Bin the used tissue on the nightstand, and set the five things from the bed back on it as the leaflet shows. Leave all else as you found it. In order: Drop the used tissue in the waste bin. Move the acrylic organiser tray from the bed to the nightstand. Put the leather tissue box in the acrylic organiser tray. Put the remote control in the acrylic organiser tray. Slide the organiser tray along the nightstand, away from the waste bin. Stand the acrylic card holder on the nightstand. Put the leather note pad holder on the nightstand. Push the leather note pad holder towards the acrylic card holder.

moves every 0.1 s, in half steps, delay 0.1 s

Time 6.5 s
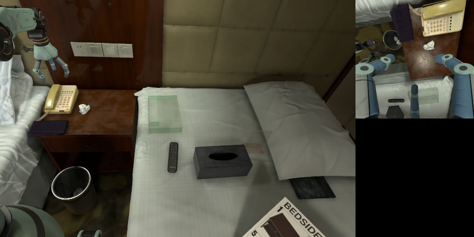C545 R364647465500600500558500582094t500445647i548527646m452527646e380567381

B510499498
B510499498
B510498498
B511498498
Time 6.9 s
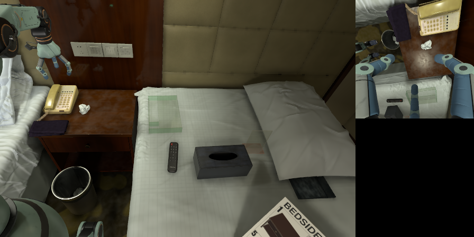C545 R365647469500600500558500581094t500445647i548527646m452527646e381567386

B511498498
B510498499
B509499499
B509499498
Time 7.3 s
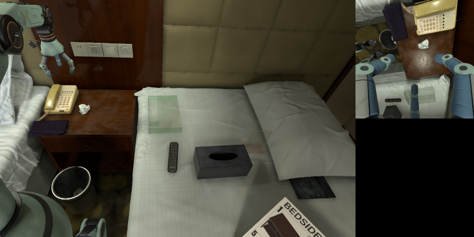C545 R366647474500600500558500581094t500445647i548527646m452527646e382567391

B509499498
B509499498
B508498499
B507498499
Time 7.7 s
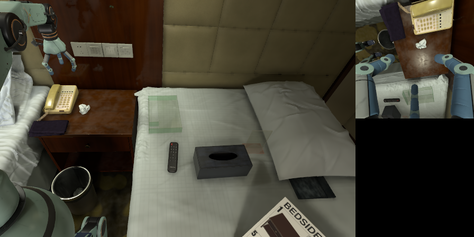C545 R368647478500600500559500581094t500445647i548527646m452527646e383567394

B506499499
B505500499
B504500499
R500500500 B503499499
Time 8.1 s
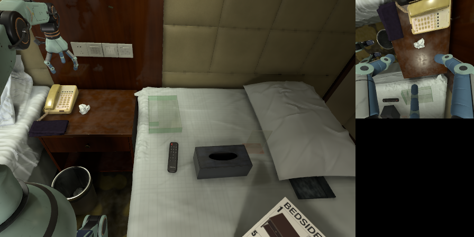C545 R368647481500600500559500581094t500445647i548527646m452527646e383567397

B503499500
hold
hold
hold
